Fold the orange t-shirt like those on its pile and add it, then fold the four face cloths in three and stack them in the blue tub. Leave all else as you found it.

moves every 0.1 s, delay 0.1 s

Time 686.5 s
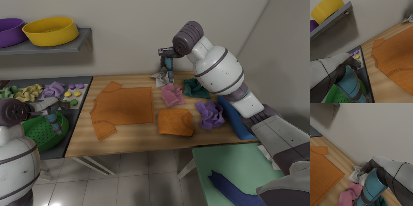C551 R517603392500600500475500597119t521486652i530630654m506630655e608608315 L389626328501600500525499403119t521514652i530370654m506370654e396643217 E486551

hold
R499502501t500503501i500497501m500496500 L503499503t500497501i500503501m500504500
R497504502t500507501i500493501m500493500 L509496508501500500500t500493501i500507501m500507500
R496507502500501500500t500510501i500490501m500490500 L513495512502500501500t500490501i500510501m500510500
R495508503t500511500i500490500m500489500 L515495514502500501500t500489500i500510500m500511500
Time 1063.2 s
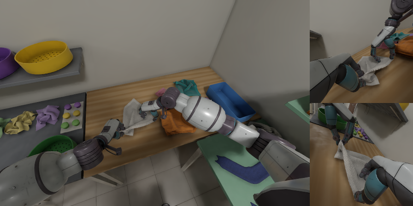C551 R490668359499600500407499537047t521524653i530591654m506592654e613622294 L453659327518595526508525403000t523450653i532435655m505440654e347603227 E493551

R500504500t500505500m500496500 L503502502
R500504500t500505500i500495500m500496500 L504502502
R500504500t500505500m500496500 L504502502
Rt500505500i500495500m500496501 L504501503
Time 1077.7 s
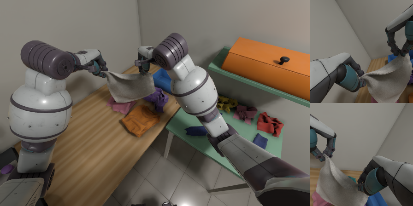C551 R485591378476594523470470591000t518547654i528566655m506567655e578630303 L438591369506595530498530405000t523450653i532435655m505440654e388630269 E493551

B504518441
B503516449
B502513459
B502510469
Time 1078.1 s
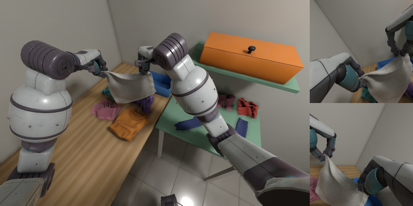C551 R485591378476594523469470591000t518547654i528566655m506568655e577630304 L438591369506595530498530405000t523450653i532435655m505440654e388630268 E493551

B501507480
B500503490
hold
hold
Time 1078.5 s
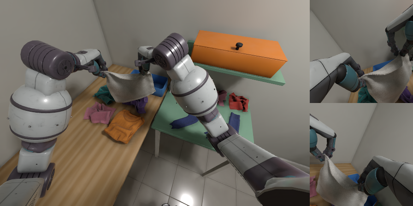C551 R485591378476594523469470591000t518547654i528566655m506568655e577630305 L438591369506595530498530405000t523450653i532435655m505440654e389631266 E493551

hold
hold
hold
hold
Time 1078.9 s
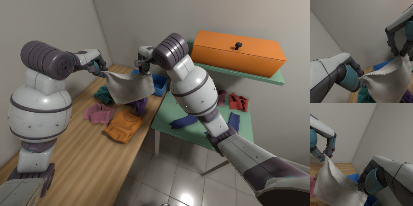C551 R485591378476594523470470591000t518547654i528566655m506568655e577630305 L438591369506595530498530405000t523450653i532435655m505440654e388631266 E493551

hold
hold
hold
hold
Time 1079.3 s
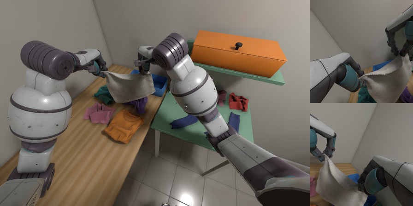C551 R485591378477594523470470591000t518547654i528566655m506568655e577630305 L438591369506595530498530405000t523450653i532435655m505440654e388631266 E493551

hold
hold
hold
hold
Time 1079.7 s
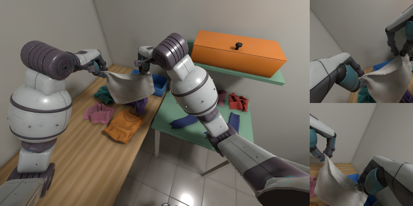C551 R485591378477594523470470591000t518547654i528566655m506568655e577630305 L438591369506595530498530405000t523450653i532435655m505440654e388631266 E493551

hold
hold
hold
hold
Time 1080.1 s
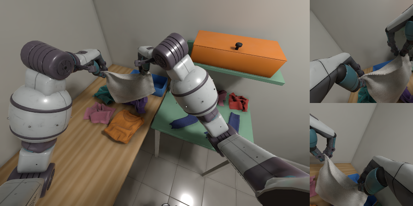C551 R485591378477594523470470591000t518547654i528566655m506568655e577630305 L438591369506595530498530405000t523450653i532435655m505440654e388631266 E493551

R501500503500502500500 L501500505500501500500
R503500506500504500500 L503499511500503500500
R503501509500505499500 L504499515500504499500
R504501511501506499500 L505499517501504499500
R504501512501507499500 L505500519501504499500
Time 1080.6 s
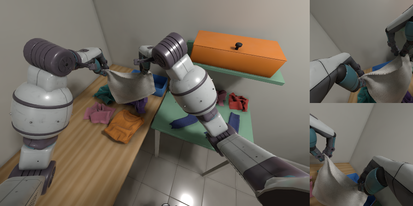C551 R486591380478595524474471592000t518547654i528566655m506568655e576630306 L439590374508595529494530405000t523450653i532435655m505440654e389629270 E493551

R505500512501508499500 L505499521500505499500
R505500514501509499500 L506498525500505499500
R506501517501510499500 L506499528501506499500
R507502519501511499500 L508500531501507499500
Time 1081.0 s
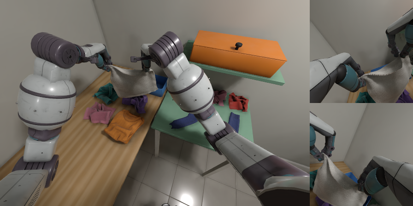C551 R488591386483595528486470594000t518547653i528566655m506568655e573629308 L442590383511595529488530405000t523450653i532435655m505440654e391627276 E493551

R507502520501513499500 L508499534501507499500
R508501521501513499500 L509498536501508499500
R508501522501514498500 L509498537501508499500
R508501522501514498500 L509498537501508498500
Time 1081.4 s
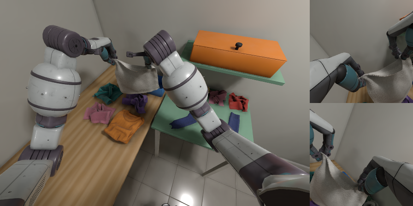C551 R492592395489594531502469595000t517548653i528565655m506568655e569627311 L445590398515595528478531407000t523450653i532435655m505440654e395622285 E493551

R507502522501514498500 L509499537502509498500
R508502522501513499500 L508499536502508498500
R508501521501512499500e493492509 L508498535501507499500
R507501519501512499500e494492509 L509498532501507499500
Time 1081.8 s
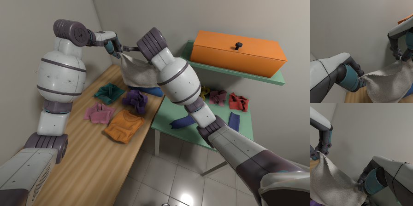C551 R496592405497594533520468593000t517548653i528565655m506568655e565624314 L449589413521594527468532411000t523450653i532435655m505440654e399615295 E493551

R506501518502511498500 L508499530501507499500i496524489
R505501515501509498500 L506499526501506499500
R505501513501508499500 L505498523501505499500
R505500512501508499500 L504498520501504499500
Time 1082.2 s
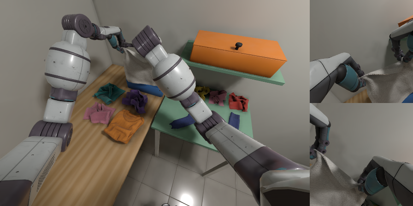C551 R498593412504594534533467588000t517548653i528565655m506568655e562622317 L452588425524594525460533415000t523450653i532435655m505440654e403609303 E493551

R504501511501507499500 L504499517501503499500
R503500509501505500500 L504500515501503499500
R503501507500505500500 L503500513501503500500
R502500504 L502499507
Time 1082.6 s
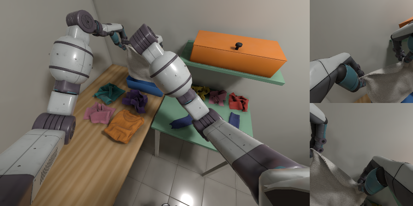C551 R500593416507594534541466585000t517548653i528565655m506568655e559620319 L454588433527593524456534417000t523450653i532435655m505440654e406605307 E493551

hold
R500500500
hold
hold
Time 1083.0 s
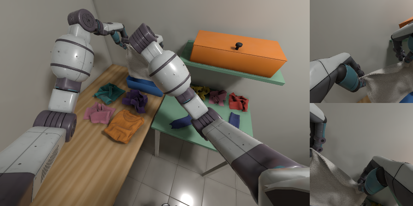C551 R501593417508594534543466584000t517548653i528565655m506568655e559620319 L455588434526593524455534418000t523450653i532435655m505440654e406605308 E493551

hold
hold
hold
hold
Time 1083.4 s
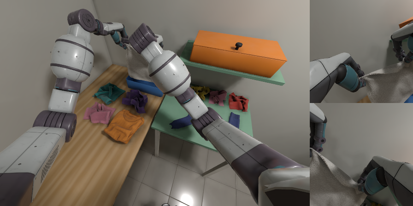C551 R500593417508594534543466584000t517548653i528565655m506568655e559620319 L455588434526593524455534418000t523450653i532435655m505440654e406605307 E493551

hold
hold
hold
hold
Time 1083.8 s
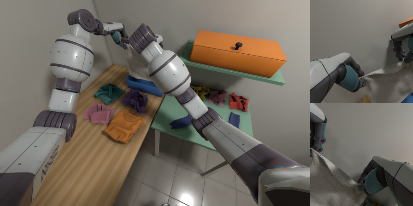C551 R501593417508594534543466584000t517548653i528565655m506568655e559620319 L455588434526593524455534418000t523450653i532435655m505440654e406605307 E493551

hold
hold
hold
hold
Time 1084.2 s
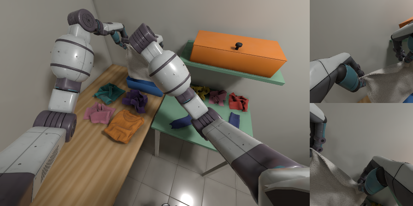C551 R501593417508594534543466584000t517548653i528565655m506568655e559620319 L455588434526593524455534418000t523450653i532435655m505440654e406605307 E493551

hold
hold
hold
hold
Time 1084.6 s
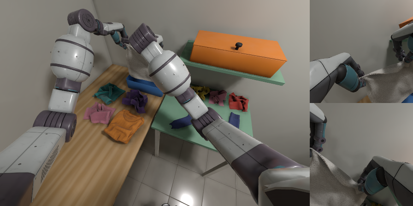C551 R501593417508594534543466584000t517548653i528565655m506568655e559620319 L455588434526593524455534418000t523450653i532435655m505440654e406605307 E493551

R498502500 L497502501
R495505501 L495505501
R493507501 L493507501
R493507501 L493508501
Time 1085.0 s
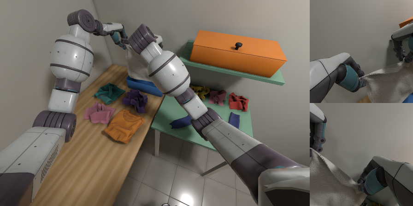C551 R499594417508594534543466584000t517548653i528565655m506568655e557620319 L453589434526593524455534418000t523450653i532435655m505440654e405606307 E493551

R495509500 L494509501
R496511500 L496511500
R498515500 L498514500
R499518500 L499518500
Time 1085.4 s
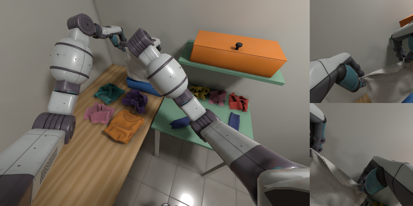C551 R497598418508594534543466584000t517548653i528565655m506568655e557622317 L451594434526593524455534418000t523450653i532435655m505440654e405607305 E493551

R500524500e506508492 L500524500499500500500
R500527500 L500528500
R501530499499500501500 L500529500
R501530499 L500529500499500501500
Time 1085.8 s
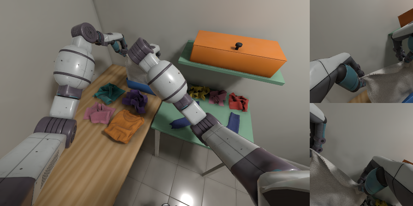C551 R497609417508594534543466584000t517548653i528565655m506568655e559627313 L451604434527594523455533417000t523450653i532435655m505440654e405612302 E493551

R501523501499500500500 L501524501
R501518503499500500500 L501518503
R503513508499500501500 L503513507499500501500
R505511513 L505510512
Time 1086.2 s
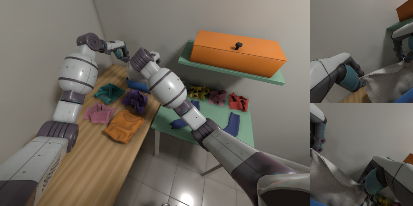C551 R497618418507594532543468585000t517548653i528565655m506568655e559629310 L451613435526594522455532417000t523450653i532435655m505440654e407614301 E493551

R507508518499500501500e503494506 L507507518499500501500
R508507521499500501500 L508507522499500501500
R509507522499500501500 L508507523499500501500
R508507522499500501500e508488512 L508506521499500501500
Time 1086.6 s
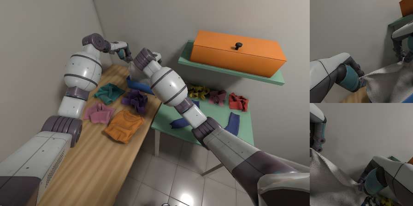C551 R500622426506595530543470585000t517548653i528565655m506568655e560627312 L454617443525595520454530416000t523450653i532435655m505440654e412609308 E493551

R507506519e514485515 L507506518499500501500
R507506516499500500500e511488511 L507506516
R506509511498500501500 L506509512499500501500
R504509509 L504510508
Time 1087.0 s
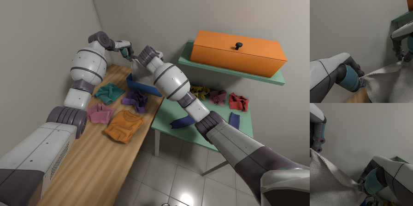C551 R503625434506596528543472586000t517548653i528565655m506568655e564622317 L457620450524595519454528416000t523450653i532435655m505440654e417604313 E493551

R503510506499500501500 L503510506499500501500
R503512504498500501500 L502512505498500501500
R502512504 L502512504498499501500
R502512503499500501500 L502513503498499501500
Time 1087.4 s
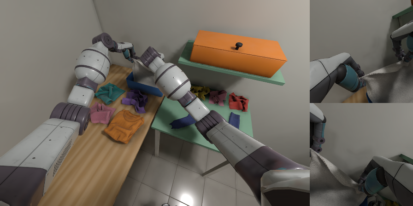C551 R505629436504597526544475586000t517548653i528565655m506568655e564622317 L459625453523596516453525415000t523450653i532435655m505440654e420602315 E493551

R502513502498500501500 L502513502
R502511502 L501510502499500501500
R501510501499500501500 L501510501
R501510501 L502509501499500501500
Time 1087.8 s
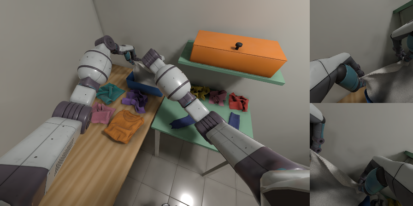C551 R505635437503597524544477587000t517548653i528565655m506568655e563623315 L459630454521597514454523414000t523450653i532435655m505440654e421602315 E493551

R501506501
hold
L499500500
hold
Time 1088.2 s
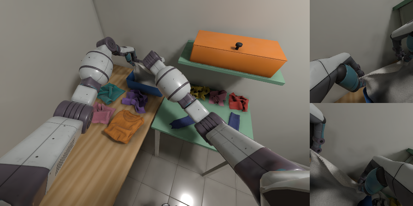C551 R505637437503597524544478587000t517548653i528565655m506568655e563624315 L460632454521597514454522414000t523450653i532435655m505440654e422601316 E493551

hold
hold
hold
R500502498498500500500 L500502498499501500500
R500504495497500501500 L499505496497501501500
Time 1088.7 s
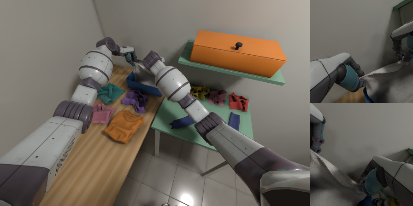C551 R505637437503597523544479587000t517548653i528565655m506568655e563624315 L459632454521597513453522414000t523450653i532435655m505440654e422602316 E493551

R499506494497500502500 L499506494497500501500
R499507494497501502500 L499506494497500501500
R499507493497501501500e502501498 L499508493496500502500
R498507492496500502500 L498509492495500502500
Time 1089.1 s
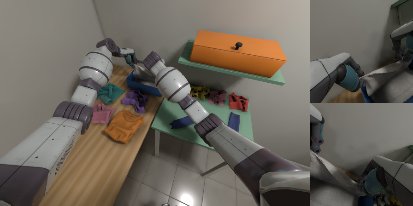C551 R505640434500598518545483588000t517548653i528565655m506568655e563625314 L459635451519598508453516413000t523450653i532435655m505440654e421602315 E493551

R499509491495500502500 L498511491495500502500
R498511490495500502500 L498512490495500502500
R498511489495500503500 L498512489494500503500
R498511488494500503500e506500499 L498512487493500503500
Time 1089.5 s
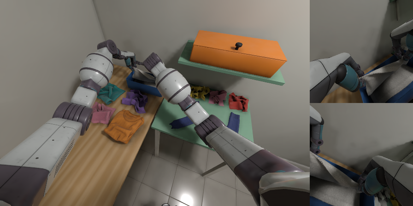C551 R504644430497599512545491589000t517548653i528565655m506568655e563626312 L458640446516599501452508412000t523450653i532435655m505440654e421603314 E493551

R498511487493500503500e512496503 L497513486493500504500
R498510486492500504500e509497501 L497513485493500505500
R497512485492500504500e502502497 L497514486492500505500
R498512487492500504500 L498513488493500505500
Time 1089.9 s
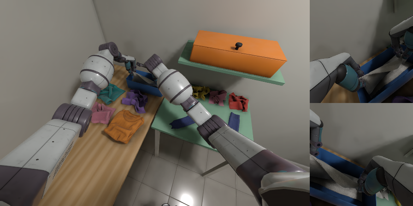C551 R503649423492600501545503589000t517548653i528565655m506568655e566626312 L457646440509599491452496412000t523450653i532435655m505440654e419604314 E493551

R498513492493500504500 L499516493494500504500
R500514497495500503500 L501519498496500504500
R503517502 L503519502499501503500
R505518504500500499500 L504519504502501502500
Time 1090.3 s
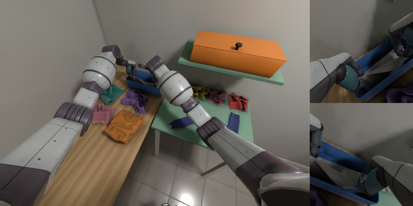C551 R503655421488599494545511589000t517547653i528565655m506568655e566627311 L457653438504599485452489413000t523450653i532435655m505440654e422603315 E493551

R504514505502500498500 L505517505504500500500
R503510505504500498500 L504512506505500499500
R502507504505500498500 L503509507505500499500
R502506503505500498500 L503508507505500499500
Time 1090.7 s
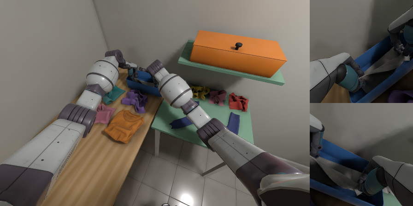C551 R504660424490600498545506589000t517548653i528565655m506568655e566629310 L458659441504599491452494412000t523450653i532435655m505440654e424605314 E493551

R502504504504500498500 L504507507504500498500
R502503504503500498500e497504496 L503506507504500498500
R502502504503500499500 L503504508504500499500
R501502503503500499500 L502503506503500499500
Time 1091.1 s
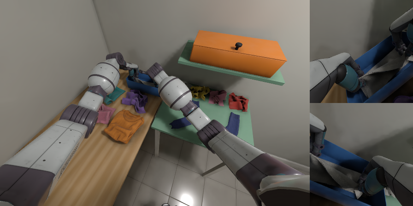C551 R505662425493600503545500589000t517548653i528565655m506568655e566630308 L460662444507600496452500412000t523450653i532435655m505440654e425606314 E493551

L502501504
L501500501501500500500
hold
hold
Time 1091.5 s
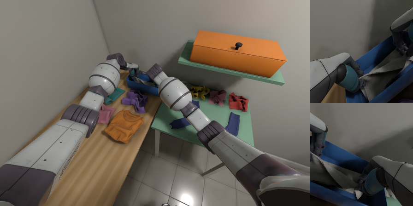C551 R505662426494600505545498589000t517548653i528565655m506568655e566630308 L460662445507600498452502412000t523450653i532435655m505440654e426606314 E493551

hold
R500500502502500499500 L500500501502500499500
R501500504504500498500 L500501501503500498500
R503501505506501497500 L500502501504500498500
R504501505507501496500 L501500502505500497500
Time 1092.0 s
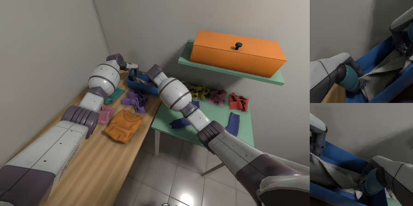C551 R506662427495600509545494589000t517548653i528565655m506568655e566630307 L460662446509600501452505412000t523450653i532435655m505440654e425608312 E493551

R503501505507500496500 L501500502505500497500
R502500504506500497500 L500502501504500498500
L500501501
R500500501501500500500
